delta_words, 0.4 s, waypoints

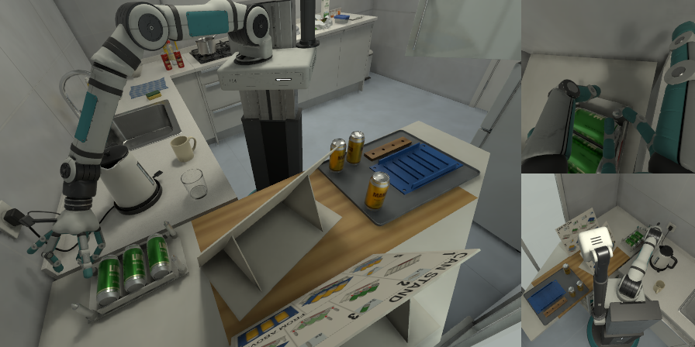R -587 537 309, -23 74 -63, 26 67 70, 49, tips 0 -32 147, 113 -37 129, 18 28 146, -18 27 146, -113 -37 129. Camera 637, -9 67 74, 99 13 0

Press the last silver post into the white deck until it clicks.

R left 1 up 16 open 1t500500500i500500500m502499500r498499501l500500500
